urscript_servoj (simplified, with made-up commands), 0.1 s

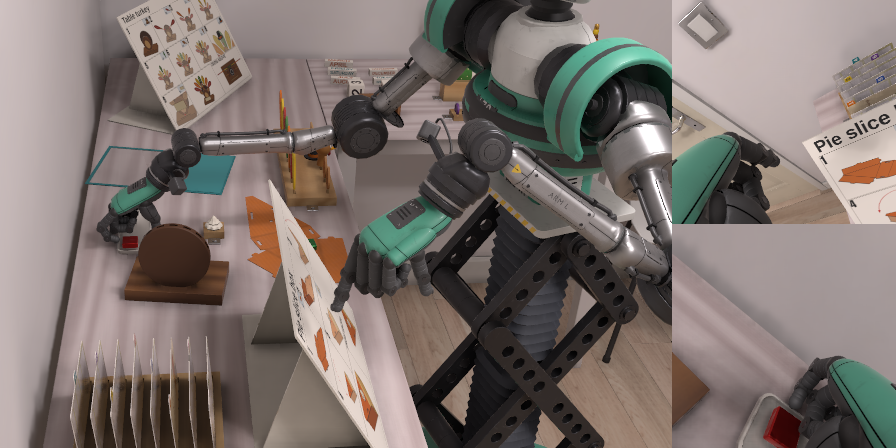R joints 35 13 1 57 7 -53 5, 634 -346 5, 1 -1 -100, 98 -20 1, 27, tips 16 18 107, 17 76 107, 6 44 74, -10 40 66, -21 39 59. L joints 22 65 7 116 63 -89 21, 458 381 323, 0 0 -100, -100 0 0, 72, tips 15 12 123, 16 -105 124, 6 -43 75, -10 -40 66, -21 -39 60. Torso joints 327. Base. Camera 902 1258 978, -34 -80 -50, -93 37 5
right: servoj([0.6176, 0.2319, 0.0096, 0.9943, 0.1266, -0.9212, 0.0870])
right: rq_move(184)
right: set_thumb([0.016, 0.018, 0.107])
right: set_index([0.017, 0.076, 0.107])
right: set_middle([0.006, 0.044, 0.074])
right: set_ring([-0.010, 0.040, 0.066])
right: set_little([-0.021, 0.039, 0.059])
left: servoj([0.3755, 1.1301, 0.1140, 2.0230, 1.0957, -1.5586, 0.3600])
left: rq_move(65)
left: set_thumb([0.015, 0.012, 0.123])
left: set_index([0.016, -0.105, 0.124])
left: set_middle([0.006, -0.043, 0.075])
left: set_ring([-0.010, -0.040, 0.066])
left: set_little([-0.021, -0.039, 0.060])
set_torso([0.327])
set_base([0.000, 0.000, 0.0000])

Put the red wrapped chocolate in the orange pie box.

right: servoj([0.6194, 0.2315, 0.0091, 0.9912, 0.1256, -0.9208, 0.0877])
right: rq_move(199)
right: set_thumb([0.017, 0.023, 0.107])
right: set_index([0.017, 0.071, 0.108])
left: servoj([0.3767, 1.1302, 0.1127, 2.0227, 1.0956, -1.5587, 0.3602])
left: set_index([0.016, -0.106, 0.124])
left: set_ring([-0.010, -0.040, 0.067])
